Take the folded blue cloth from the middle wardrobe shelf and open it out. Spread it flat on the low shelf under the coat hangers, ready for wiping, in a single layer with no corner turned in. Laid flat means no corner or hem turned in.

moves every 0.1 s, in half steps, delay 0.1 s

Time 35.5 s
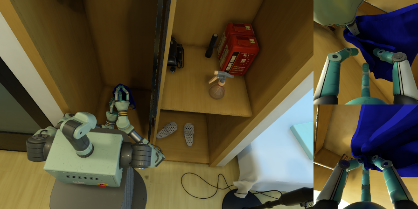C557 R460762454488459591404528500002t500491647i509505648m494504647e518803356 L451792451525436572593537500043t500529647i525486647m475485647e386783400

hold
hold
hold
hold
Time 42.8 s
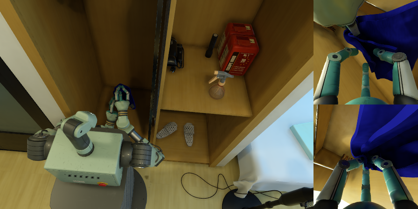C557 R460762454488460591404528500002t500491646i509505648m494504647e518803355 L451792452525435572593537500043t500529647i525486647m475485647e382787395

L502484514t500495500i495502500
Lt500495500i495502500m505503500
Lt500495500i495503500m505503500
Lt500495500i495503500m505503500
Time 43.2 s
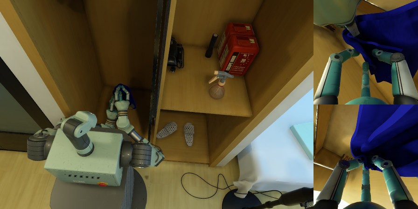C557 R460762454488460591404528500002t500491646i509505648m494504647e518803355 L452790454525435572593537500032t500524647i521488647m479488647e382786396

Lt500495500i495503500m505503500
Lt500495500i495503500m505503500
Lt500495500i495503500m505503500
Lt500495500i495503500m505503500
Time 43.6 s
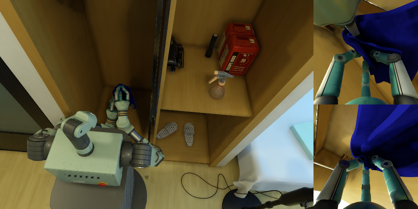C557 R460762454488460591404528500002t500491646i509505648m494504647e518803355 L452790454525435572593537500019t500518647i515491647m485491647e382786397

Lt500495500i495503500m505503500
Lt500495500i495503500m505503500
Lt500495500i495503499m505503499
Lt500495500i495503499m505503499
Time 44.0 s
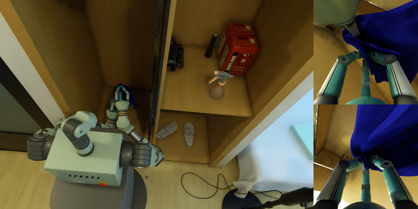C557 R460762454488460591404528500002t500491646i509505648m494504647e518803355 L452790454525435572593537500006t500512647i509494647m491495647e382786396

Lt500494500i495503500m505503500
Lt500494499i495504499m505504499
Lt500498499i494505499m506505499
Lt500495498i495504498m504504498
